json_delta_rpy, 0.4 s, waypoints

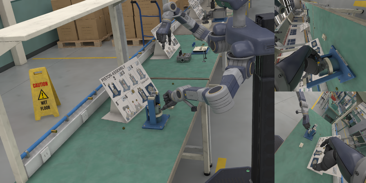R 395 -299 352, 0 0 -100, 50 87 0, 49, tips 15 3 125, 15 90 125, 6 44 74, -10 40 66, -22 39 60. L 453 44 99, 73 -24 -64, 32 95 0, 6, tips 15 -32 124, 16 -62 125, 6 -43 74, -10 -41 66, -21 -39 60. Base. Camera 466 1600 874, 7 -92 -39, -99 -2 -13

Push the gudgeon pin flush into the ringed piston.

{"right": {"position": {"x": -0.3, "y": 0.0, "z": 0.1}, "thumb": {"thumb_x": -0.4, "thumb_y": 0.1, "thumb_z": 0.0}, "index": {"index_x": 0.2, "index_y": 0.5, "index_z": -0.1}, "middle": {"middle_x": 0.0, "middle_y": 0.2, "middle_z": -0.3}, "ring": {"ring_x": -0.1, "ring_y": -0.6, "ring_z": -0.7}, "little": {"little_x": 0.6, "little_y": 0.1, "little_z": -0.9}}, "left": {"position": {"x": 2.1, "y": -0.6, "z": -3.0}, "grip": 0.02, "thumb": {"thumb_x": 0.0, "thumb_y": -4.0, "thumb_z": 0.0}, "index": {"index_x": 0.0, "index_y": 4.0, "index_z": 0.0}, "middle": {"middle_x": 0.0, "middle_y": 0.1, "middle_z": -0.7}, "ring": {"ring_x": 0.0, "ring_y": 0.0, "ring_z": -0.8}, "little": {"little_x": 0.2, "little_y": 0.0, "little_z": 0.1}}, "base": {"forward": 0.0, "left": -0.1, "turn_left": 0.0}}
